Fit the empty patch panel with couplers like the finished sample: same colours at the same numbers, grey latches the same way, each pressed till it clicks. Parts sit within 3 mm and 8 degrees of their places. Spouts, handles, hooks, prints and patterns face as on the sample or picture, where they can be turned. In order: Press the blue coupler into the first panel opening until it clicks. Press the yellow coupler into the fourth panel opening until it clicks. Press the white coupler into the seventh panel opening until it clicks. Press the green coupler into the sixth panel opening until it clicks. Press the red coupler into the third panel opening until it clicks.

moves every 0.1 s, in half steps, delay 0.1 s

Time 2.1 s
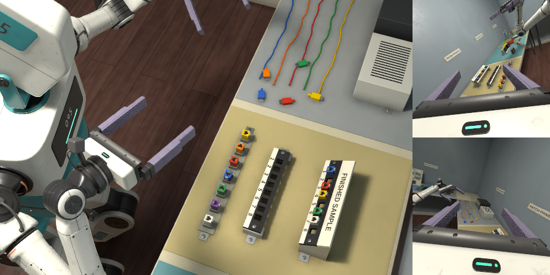C556 R474729416566507575575486435128e435791331 L504762518529507404412542477128e424797563

hold
B501500494
B504500479
L502500498 B508500461
B511499450
R502500498 B511499450
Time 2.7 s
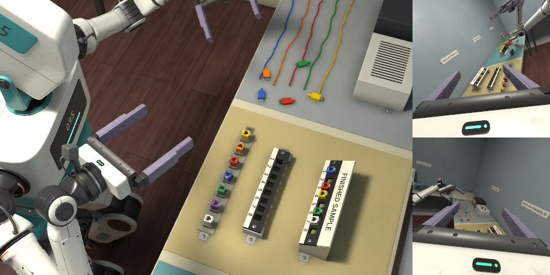C556 R474729406574507567567486428128e427791325 L515762504519507402410542486128e439796557

R500500498 L500500498 B508500460
B504500478
L499500504
hold
R501500502 L499500503
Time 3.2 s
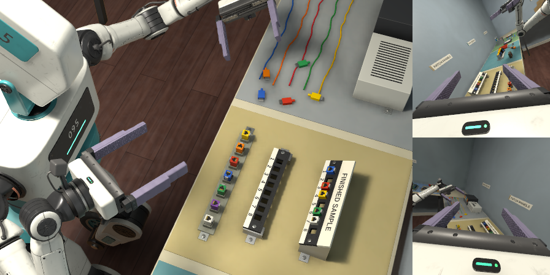C556 R473729398579507561562486423128e420791321 L521762492511507401410542493128e450796551

hold
hold
L499502498500500500460
R500492500 L499508492504500501460
R500484500 L501516483509502501460
R500468500 L500530466516504503500
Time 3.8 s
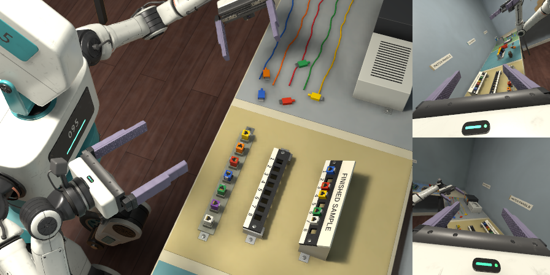C556 R473728398579507561562486423128e421789321 L521763491511509401410542494118e450796551

R500456500 L497546451523504505460
R500450500 L495556439528504508460
R500452500 L495562432530506509460
R500464500 L494564428532506509500
R500478500 L492564429534506508500
